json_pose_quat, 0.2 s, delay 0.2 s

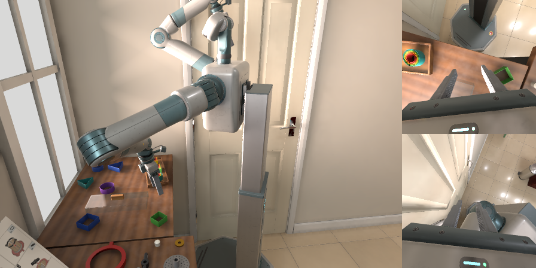R 107 -312 736, -32 -26 -91, -63 77 0, 41. L 318 242 96, -13 -16 -98, -76 65 -1, 71. Base. Camera -245 1166 807, 31 -87 -38, -94 -33 -2
{"right": {"position": [0.107, -0.312, 0.736], "rotation": [0.199, 0.329, -0.920, 0.073], "gripper": 0.041}, "left": {"position": [0.318, 0.242, 0.096], "rotation": [0.092, 0.415, -0.904, 0.046], "gripper": 0.071}, "base": [0.000, 0.000, 0.000]}

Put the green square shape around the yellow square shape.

{"right": {"position": [0.107, -0.313, 0.736]}, "left": {"position": [0.269, 0.332, 0.090], "rotation": [0.116, 0.525, -0.840, 0.072]}}
